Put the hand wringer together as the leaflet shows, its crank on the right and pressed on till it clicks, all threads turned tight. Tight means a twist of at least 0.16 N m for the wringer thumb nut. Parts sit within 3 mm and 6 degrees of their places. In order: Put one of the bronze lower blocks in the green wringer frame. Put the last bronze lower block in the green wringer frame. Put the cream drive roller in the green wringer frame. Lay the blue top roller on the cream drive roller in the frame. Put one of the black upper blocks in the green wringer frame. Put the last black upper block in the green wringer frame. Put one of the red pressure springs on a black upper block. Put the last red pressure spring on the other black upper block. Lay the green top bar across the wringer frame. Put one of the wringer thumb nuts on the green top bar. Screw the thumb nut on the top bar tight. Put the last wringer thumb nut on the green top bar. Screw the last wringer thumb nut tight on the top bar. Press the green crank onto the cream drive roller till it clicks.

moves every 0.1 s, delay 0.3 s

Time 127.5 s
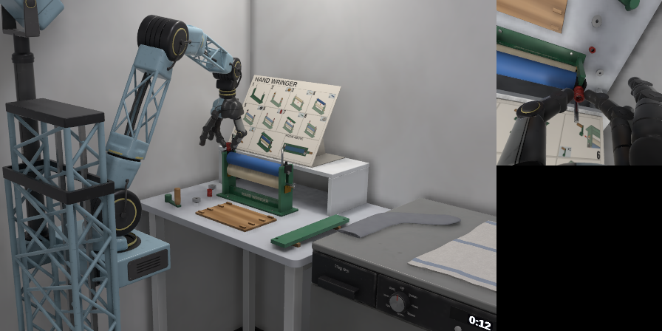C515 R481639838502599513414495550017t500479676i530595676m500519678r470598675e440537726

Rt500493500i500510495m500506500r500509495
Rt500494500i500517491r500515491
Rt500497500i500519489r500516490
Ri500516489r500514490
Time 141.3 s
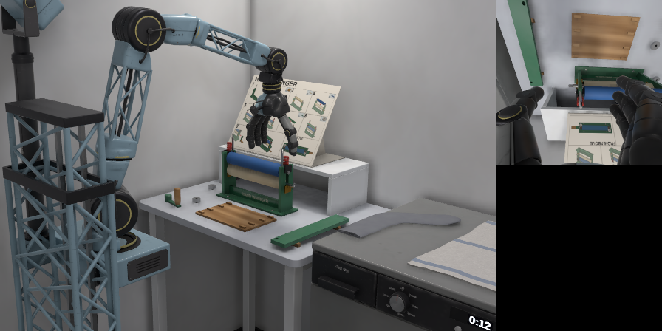C515 R520626775506599508430498571126t500423676i530573678m500572678r470572678e427530704

R529543467497500501500t500509500i500488500m500488500r500488500e527507508
R529543468498500501500t500509499i500488500m500488500r500488500e529508509
R529543468498500501500t500509499i500489500m500488500r500488500e530509510
R529542467497500500500t500509500i500495500m500495500r500495500e532511509
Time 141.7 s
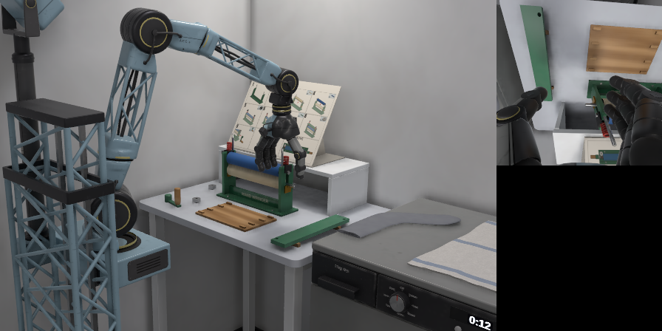C515 R528643760502600505429498571107t500430676i530560678m500560678r470560678e431530703

R527540470497500500500t500510500i500495500m500495500r500495500e531512508
R523534475498500500500t500511500e527512506
R519526480499500500500t500511500e521510507
R512517486t500501500i500497500m500497500r500497500e513506506
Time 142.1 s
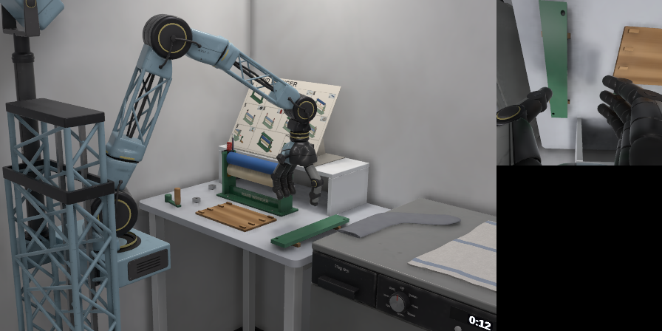C515 R540661746500600502429499570087t500439676i530549678m500549678r470549678e445535707

R507511491499500499500t500501500i500499500m500499500r500499500e508504503
R504507495t500502500
R503504498i500499500m500499500
Rt500506500i500498500m500498500r500498500
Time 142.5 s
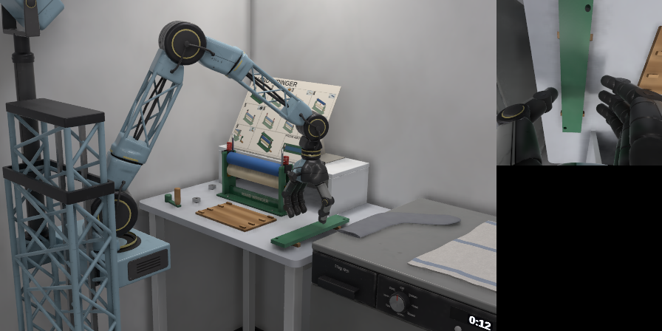C515 R547671738500600501429499570075t500448676i530546678m500546678r470546678e454539710

R501500499t500502500i500501500m500501500r500501500
Ri500501500m500501500
hold
hold
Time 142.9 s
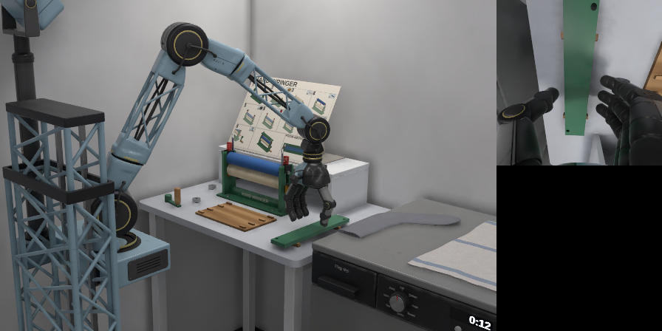C515 R548672737500600500429500571071t500451676i530545678m500545678r470545678e456540710

R500509498
R500519496
R501521497
R500515499t500502500i500498500m500498500r500498500
R500510500t500505500i500495500m500495500r500495500
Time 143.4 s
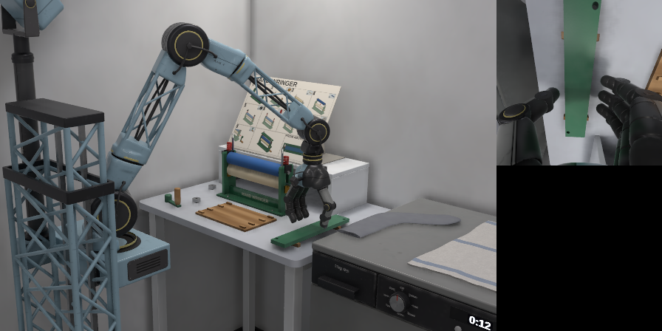C515 R548675737500600500429500571071t500451676i530546678m500546678r470546678e457540710

R500506500
Rt500505500i500495500m500495500r500495500
Rt500505500i500495500m500495500r500495500
R500500500t500505500i500495500m500495500r500495500
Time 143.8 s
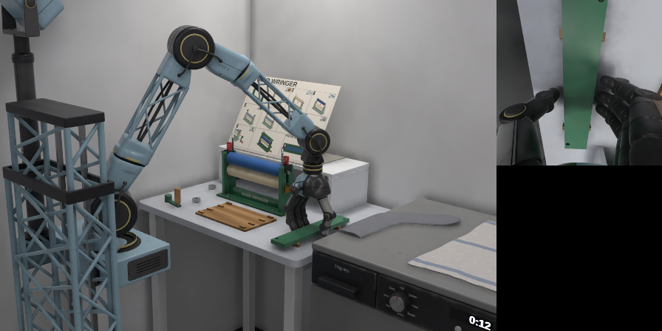C515 R549681736500600500429500571067t500453676i530544678m500543678r470544678e460542711

Rt500505500i500495500m500495500r500495500
Rt500505500i500495500m500495500r500495500
Rt500505500i500495500m500495500r500495500
Rt500501500i500499500m500499500r500499500
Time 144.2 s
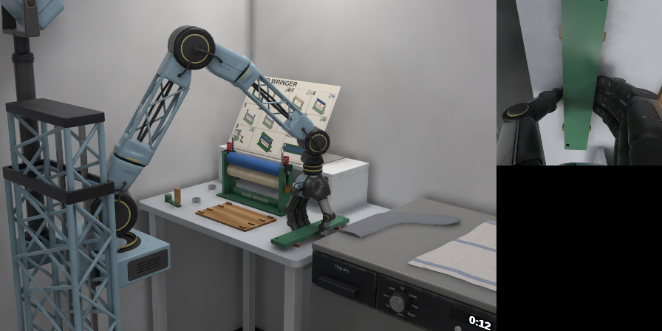C515 R549682736500600500429500571056t500459676i530538678m500538678r470538678e460542711

Rt500510498i500496499m500495499r500496499
Rt500519495i500491498m500491498r500491498
Rt500526492i500487497m500487497r500488497
Rr500488497
Rt500525493i500486497m500486497r500486497
R500494500
R500485500
R498476498500498500500
R493472494500496500500
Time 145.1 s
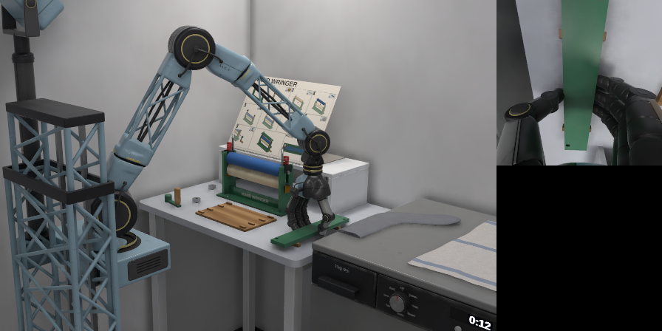C515 R549682736500600500429500571050t500462676i530536678m500536678r470536678e461542711

R484475484499493500500e476488493
R474477473499488500500e467484490
R465477467500483500500e459483486
R460475465500479500500e454483482
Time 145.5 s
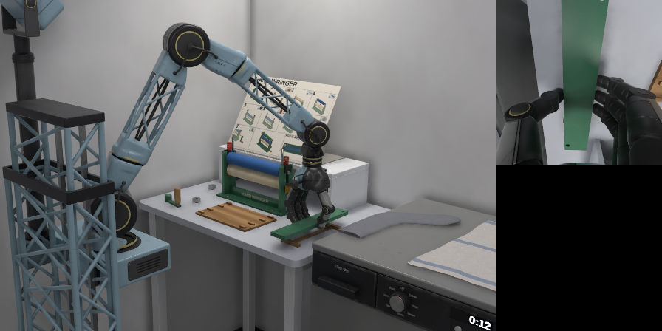C515 R547674735500600500427500568050t500462676i530536678m500536678r470535678e456539709

R459474476500477501500
R461472494500477501500
R466472516500477501500
R470472535499476501500
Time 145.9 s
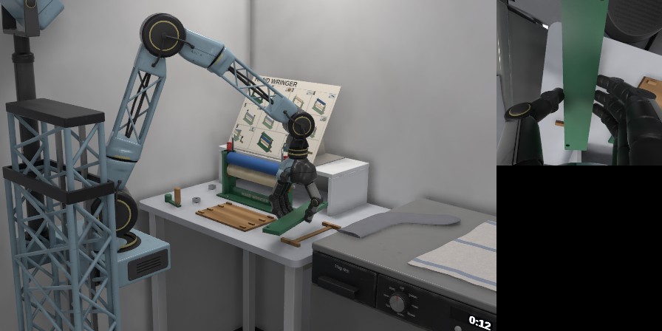C515 R534665723501600500413501550050t500462676i530536678m500535678r470535678e439532703

R475473547499477501500
R478474553500479501500
R480475555500480500500
R480476556500480500500
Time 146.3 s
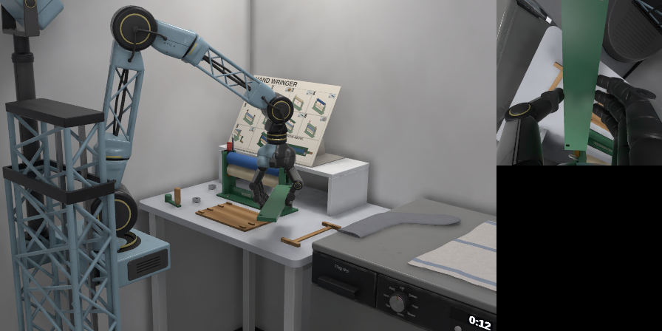C515 R519654727500600500401500517050t500462676i530536678m500535678r470535678e422528698

R480475557500479501500
R480475556501479501500
R480475556501479501500
R479475556501480500500
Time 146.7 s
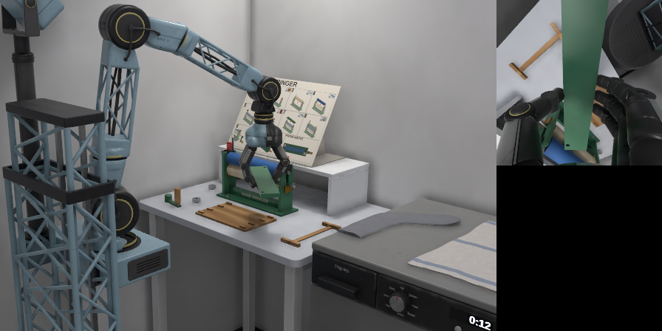C515 R510644749501600499401500487050t500462676i530536678m500535678r470535678e417528699

R480476555501480500500
R481476554501480500500
R483478549501482501500
R485482540500485501500
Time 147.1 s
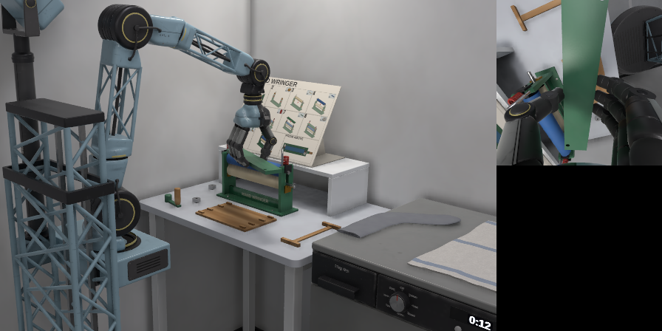C515 R503635770500600499408500461050t500462676i530536678m500535678r470535678e418528703

R489486528500489500500
R493490519501493500500
R496493511501496500500
R498496506
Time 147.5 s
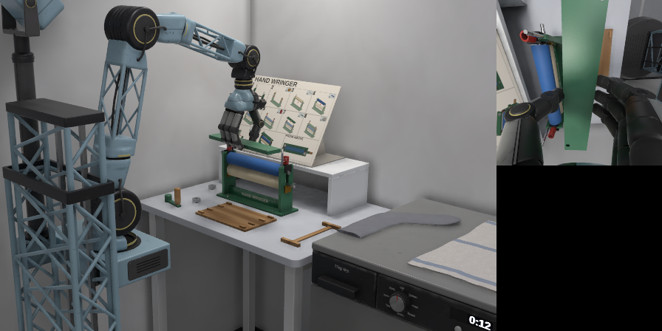C515 R494625793500600499424499435050t500462676i530536678m500535678r470535678e422529709

R498497504501499500500
R499497502
hold
hold
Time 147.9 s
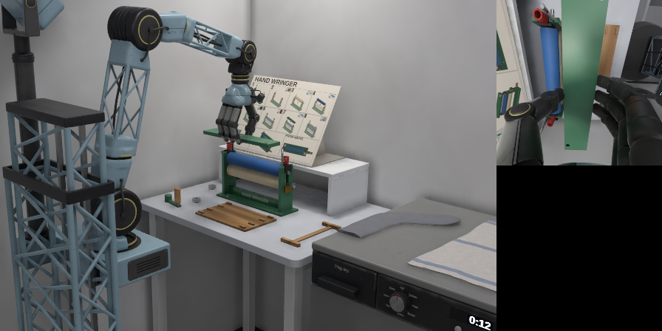C515 R492622799500600499429500430050t500462676i530536678m500535678r470535678e423529710

hold
R506499506e511503503
R513499513e519505509
R520500518500500501500e522507515
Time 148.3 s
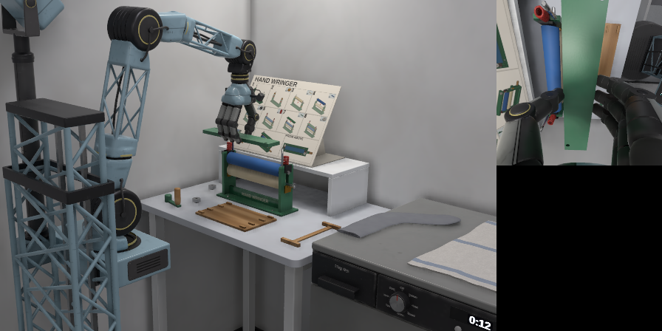C515 R492622800500600500429500429050t500462676i530536678m500535678r470535678e423529710

R520499521
R520499521
R520500520
R516502516
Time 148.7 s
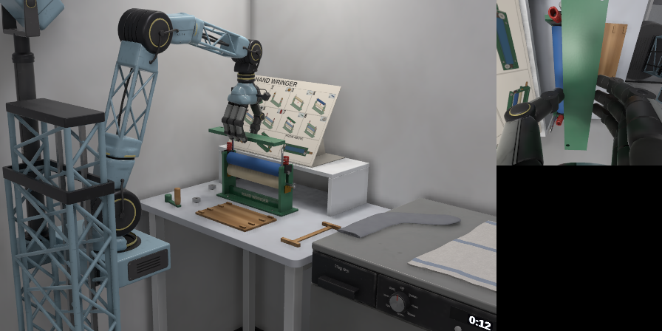C515 R498622806499600500429499429050t500462676i530536678m500535678r470535678e429531714

R511504512
R506506505
R502506501
R500504499
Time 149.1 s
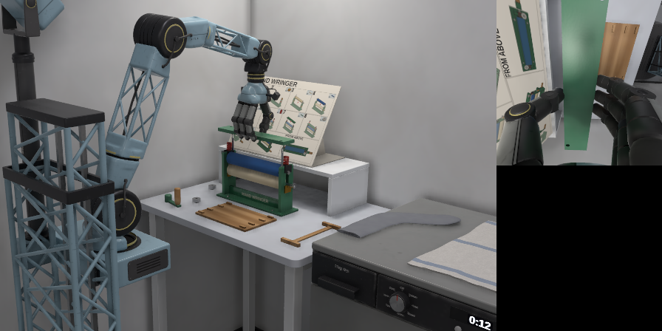C515 R505624813499600500430499429050t500462676i530536678m500535678r470535678e438535721

R499500500
hold
hold
hold
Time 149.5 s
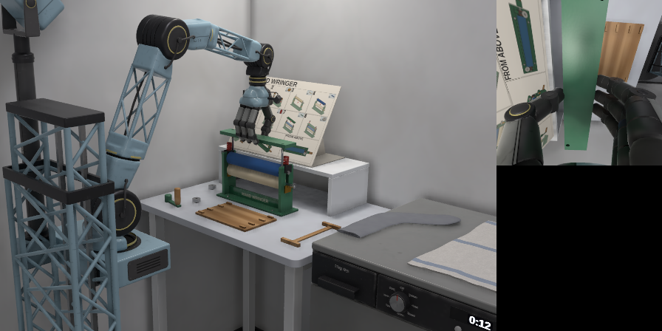C515 R507626814499600500430499429050t500462676i530536678m500535678r470535678e440536723

hold
R500499500500500501500
R500501500
R500503500
R499503500
R499504500
R499504500
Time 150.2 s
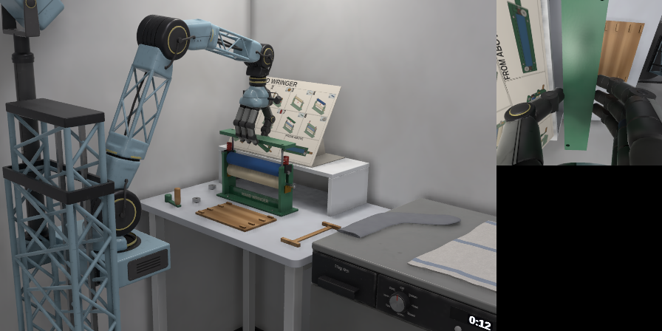C515 R506627814498600500430499429050t500462676i530536678m500535678r470535678e440536723

R499503500
R499503500
R500504500
R500504500
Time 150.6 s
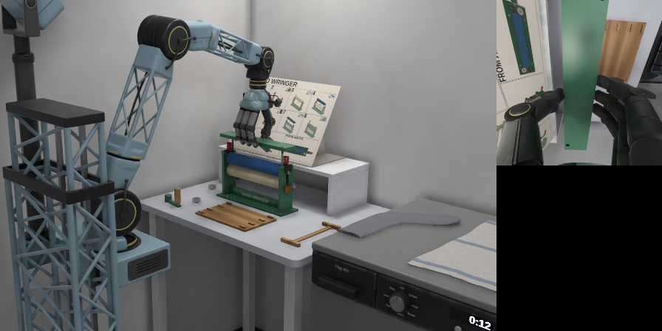C515 R506629814498600500429499429050t500462676i530536678m500535678r470535678e441536723

R500504500
R499503500
R499503500
R499504500
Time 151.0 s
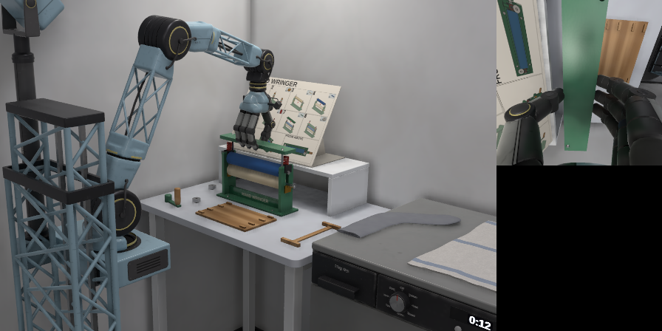C515 R506631814498600500429499429050t500462676i530536678m500535678r470535678e441537723

R500504500
hold
hold
R499499500
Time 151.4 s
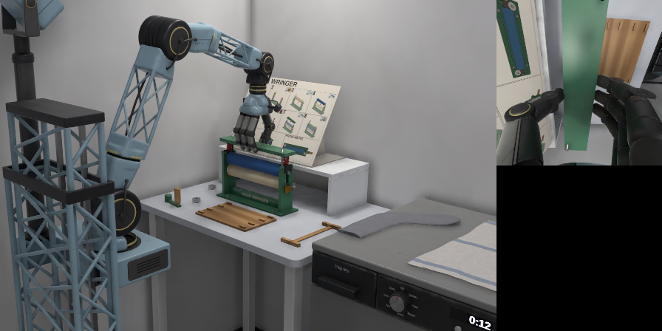C515 R506634814498600500429499429050t500462676i530536678m500535678r470535678e442537724

hold
hold
R500500500t500514497i500492498m500492498r500492498
Rt500501500i500499500m500499500r500499500
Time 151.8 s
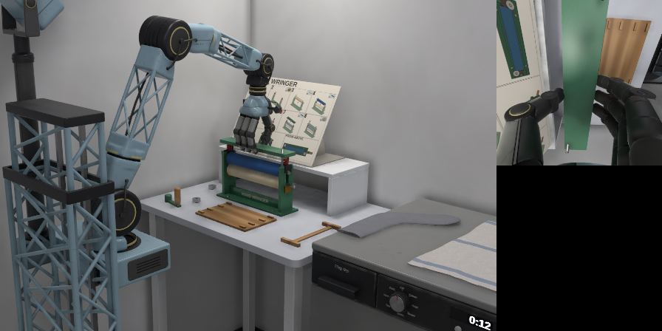C515 R506634814498600500429499429050t500462676i530536678m500535678r470535678e442537724

Rt500499500i500501500m500501500r500501500
hold
Rt500500499i500501500m500501500r500501500
Rt500499500i500501500m500501500r500501500
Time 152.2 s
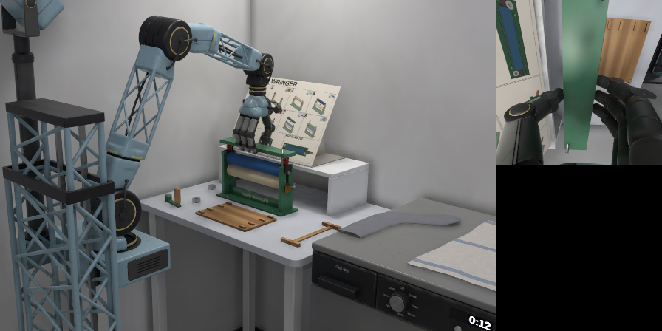C515 R506634814498600500429499429052t500461676i530536678m500536678r470536678e442537724

R500501500t500496500i500505500m500505500r500505500
Rt500492500i500508500m500509500r500508500
R500500500t500493500i500507500m500507500r500507500
Rt500496500i500504500m500504500r500504500
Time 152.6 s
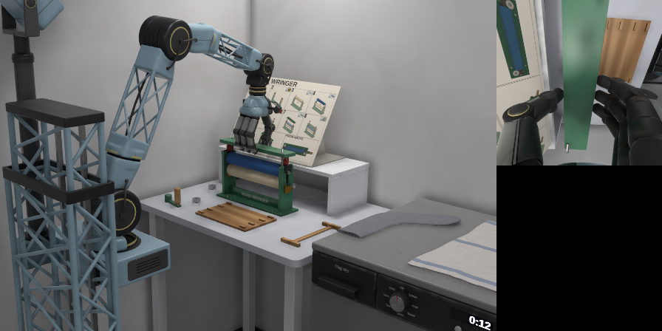C515 R506634814498600500430499429055t500459676i530538678m500538678r470538678e442537724

Ri500501500r500501500
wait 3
R500490500
R498479498500501500500t500502500i500498500m500498500r500498500
R493475493500505500500t500505500i500495500m500495500r500495500
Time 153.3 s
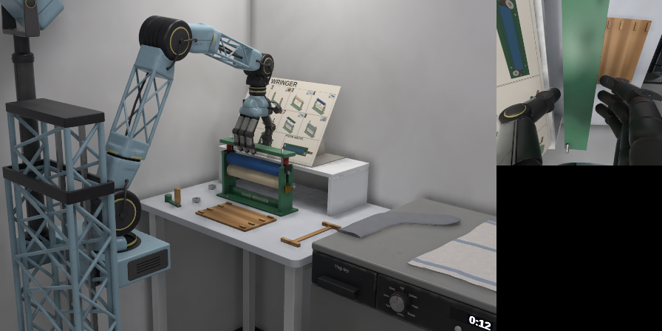C515 R506634814498600500430499429068t500453676i530545678m500545678r470544678e442537724

R486477485500509500500t500509500i500491500m500491500r500491500
R475481475500515500500t500511500i500489500m500489500r500489500
R467484468500520500500t500503500i500499500m500498500r500499500
R464495473500523501500t500510498i500495499m500495499r500495499
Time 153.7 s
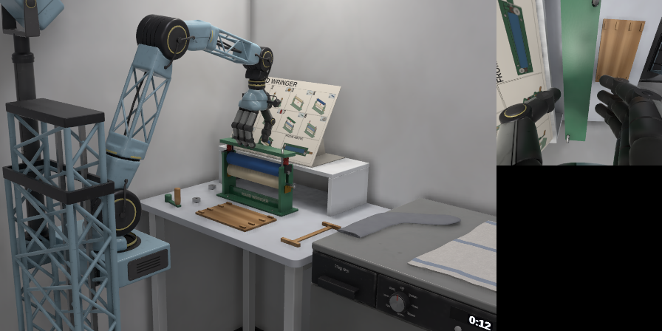C515 R505628813498600500427499431066t500454676i530543678m500543678r470543678e439536722

R466509483499523501500t500502500i500498500m500497500r500498500
R468527498499523502500t500504500i500495500m500495500r500495500
R468539508499524502500t500505500i500497500m500497500r500497500
R468547514499525501500t500514496i500493498m500493498r500493498
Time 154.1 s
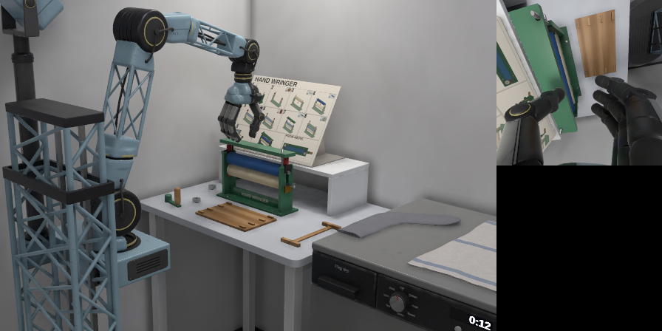C515 R492622802499600501412500453050t500462676i530536678m500536678r470536678e425530711

R466550516500526501500t500500501i500499500m500499500r500499500
R465550516500527501500t500497501
R466551516500527501500t500494502i500502501
R466550517500526501500
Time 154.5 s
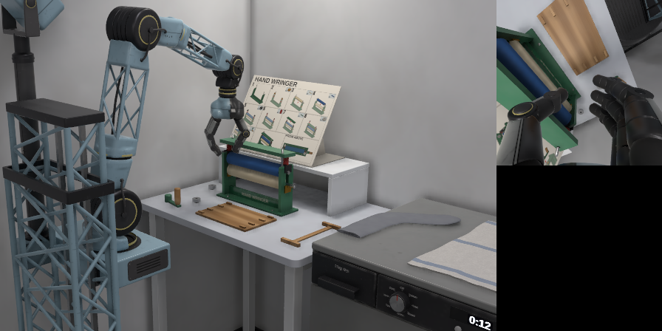C515 R479637804498600501401498487038t500469675i530531678m500531678r470531678e422530712

R467548516500525501500
R472541513501521501500
R477532510501517501500
R485521506501512500500
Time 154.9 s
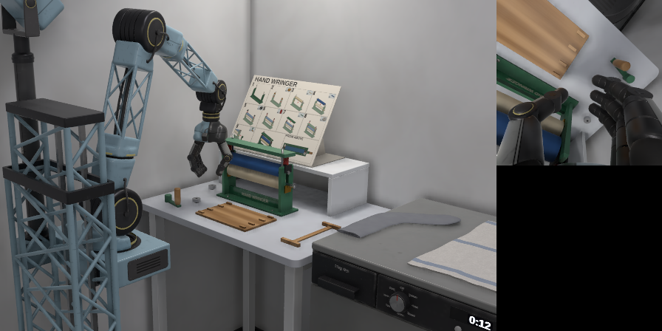C515 R464659811497600501404497527040t500468676i530531678m500531678r470531678e425532720

R490514505500507500500
R494508503500504500500
R497505502501503501500
R499502500
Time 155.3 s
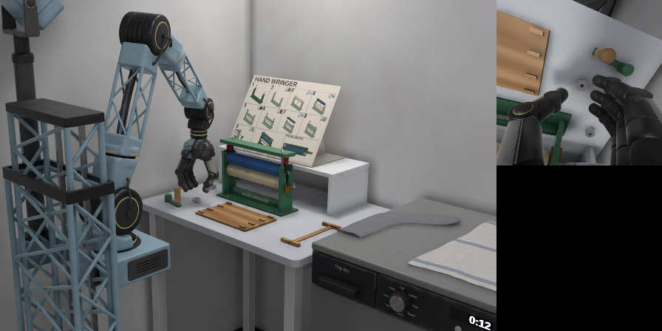C515 R455673816497600501414497551040t500467676i530531678m500531678r470531678e427534728

R500500500500500500500
R500500500
hold
hold
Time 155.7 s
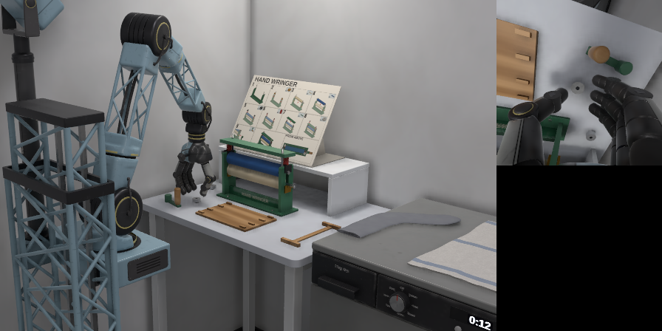C515 R453676817497600502417496555040t500467676i530531678m500531678r470531678e427535729

hold
R501507499
R501514497
R501516498
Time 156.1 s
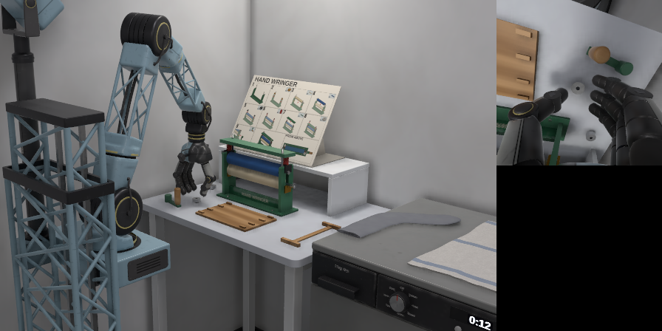C515 R453676817497600502416497555040t500467676i530531678m500531678r470531678e427535729

R500512499t500501500i500499500m500498500r500499500
R500508500t500505500i500495500m500495500r500495500
R500505500t500508500i500492500m500491500r500492500
Rt500511500i500489500m500489500r500489500
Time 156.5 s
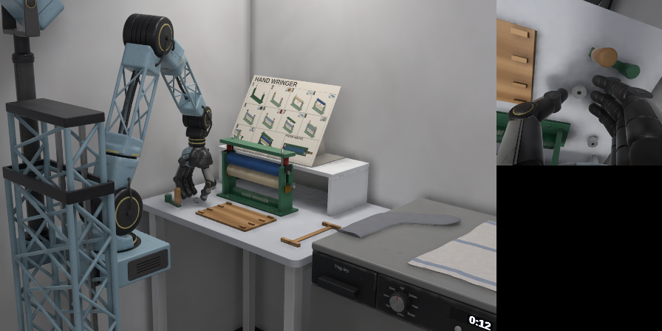C515 R453680816497600501416497555040t500467676i530531678m500531678r470531678e429536731

Rt500512500i500488500m500489500r500488500
Rt500502499i500500499m500499499r500500499
Rt500504498i500502499m500497498r500502499
R500500500t500507496i500502499m500495497r500502499
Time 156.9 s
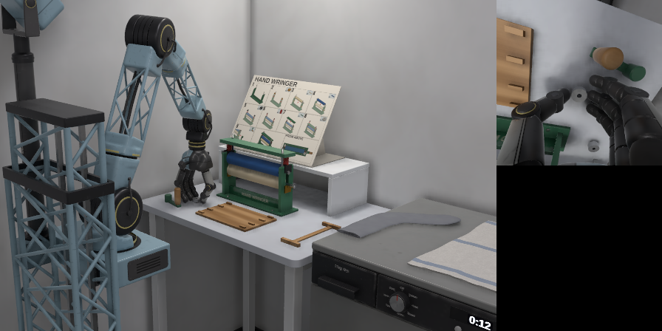C515 R453683816497600501416497555027t500473676i530524678m500524678r470524678e430536733

R500491500
R501479501t500507498i500498500m500493498r500498500
R504465503t500502500i500499500m500493498r500499500
R509457506t500501500i500501500r500501500
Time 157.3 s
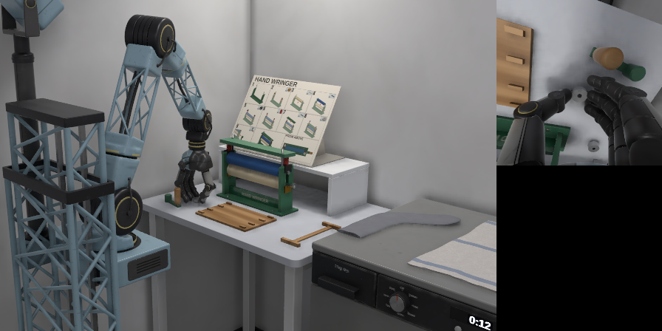C515 R453683816497600501416497555026t500475675i530522677m500525678r470522677e430536733

R513450508500501500500i500501500r500501500
R515446510t500503499
R516444511t500505498i500499500r500499500
R517444511t500506498i500498500m500493498
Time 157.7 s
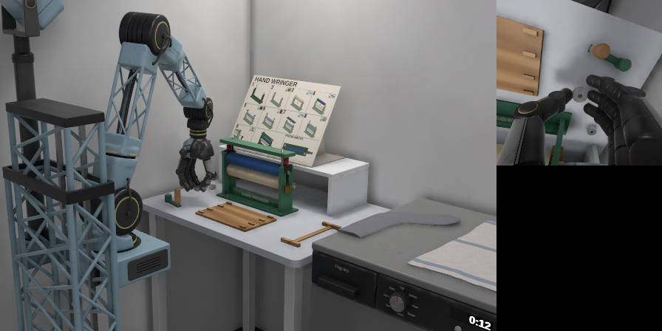C515 R455669817497600502416497555026t500476675i530520677m500525678r470520677e426534727

R518444511t500507498r500498500
R519445513500501500500t500508498i500498500m500492498r500498500
R522450517t500507498
R526457521499501500500t500507498m500490497
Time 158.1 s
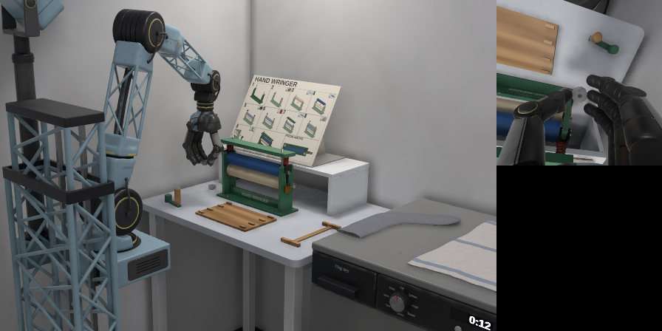C515 R461646821497600502417497555026t500476675i530521677m500524678r470520677e424532721

R528470525i500499499r500498499
R528483527m500489497
R526494526
R523500523500501500500
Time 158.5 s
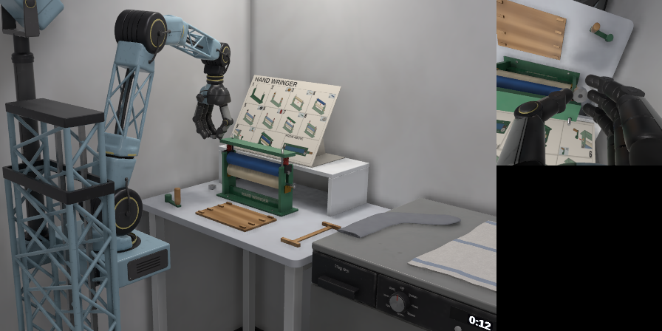C515 R470624828497600502417497556025t500477675i530519677m500525679r470519677e426533723

R517501517
R512501511
R507500506
R504500504
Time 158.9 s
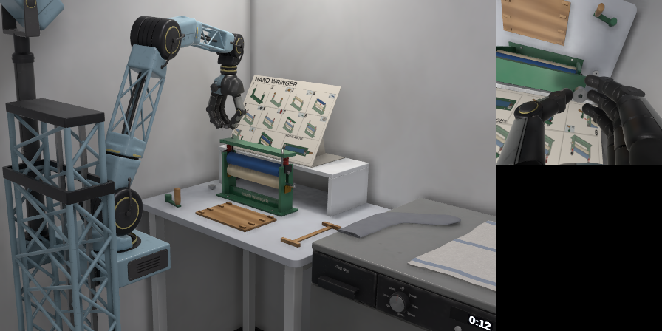C515 R481620838497600501418497557025t500477675i530518676m500525679r470517676e435538734

hold
hold
hold
hold
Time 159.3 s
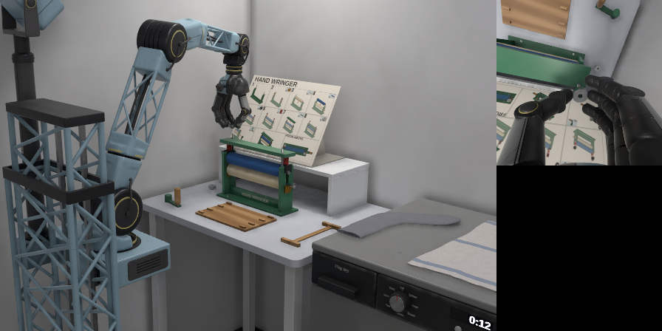C515 R485620842497600501418497557025t500477675i530518676m500525679r470517676e438540737

hold
R501500499501500501500
R502502498503500503500
R502504498504500504500
R501505499
R499505500
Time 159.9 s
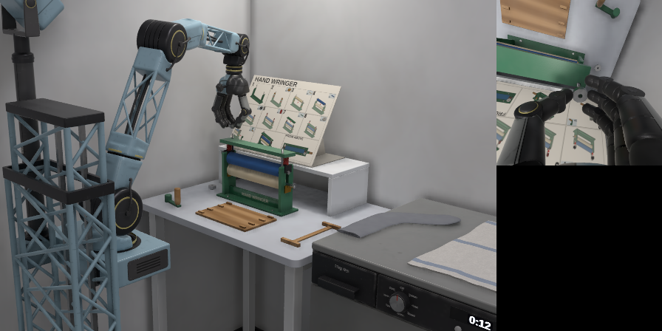C515 R485620842497600502418496557025t500477675i530518676m500525679r470517676e438540737

R500505500
R500505499
R500505499
R500504500
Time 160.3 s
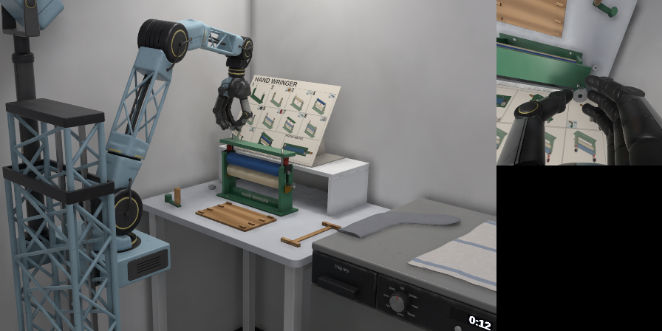C515 R485622842493600506418491557025t500477675i530518676m500525679r470517676e439540736

R500504500
R500505500
R500505500
R500505500t500505499i500500501r500501501
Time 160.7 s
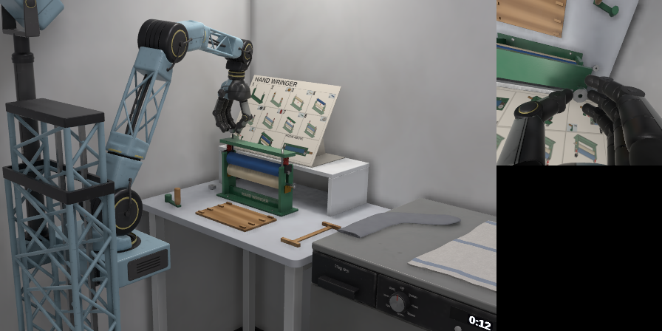C515 R485624842493600506418491557025t500477675i530518676m500525679r470517676e439540736

R500505500t500502500i500502501m500491497r500502501
R500505499t500501500m500492498r500503501
R500505499
R501504499
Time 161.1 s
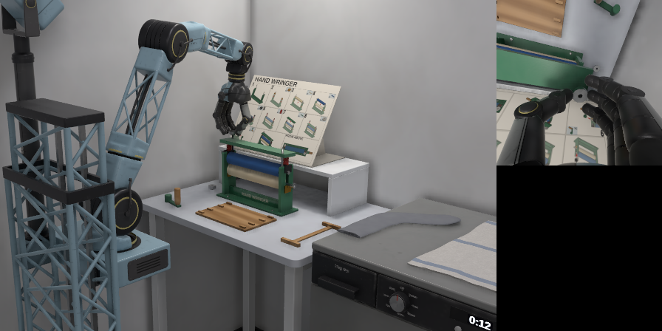C515 R485627842493600506418491557025t500477675i530518676m500525679r470517676e439540736

R500499500t500504499r500500501
Rr500499500
Rm500492498
hold
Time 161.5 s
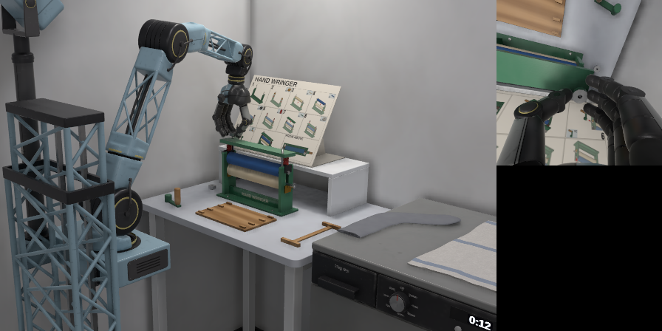C515 R485628842493600506418491557026t500476676i530519677m500524679r470520677e439540736

Rt500505499
hold
R501500500t500503499m500495498
Rt500501500m500499500
Rt500499500m500501500r500501500
Ri500501500
Rt500498500i500502500r500502500
Rt500498500m500501500r500502500
Rt500496500i500505500m500503500r500504500
Rt500493499i500508500m500507499r500509500
Rt500494500i500508501m500505499
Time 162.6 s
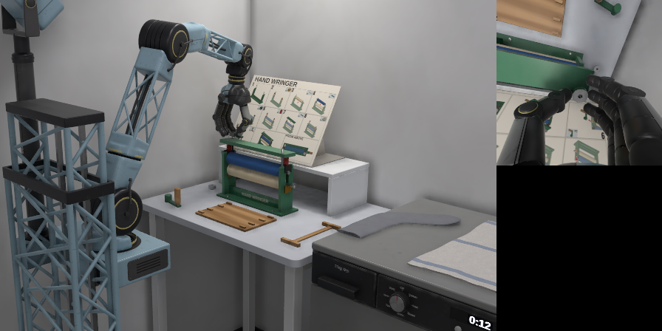C515 R485628842493600506418491557029t500474676i530521677m500526679r470520677e439540736

Ri500506501m500502499r500506501
Rr500503501
hold
R496499494499500499500
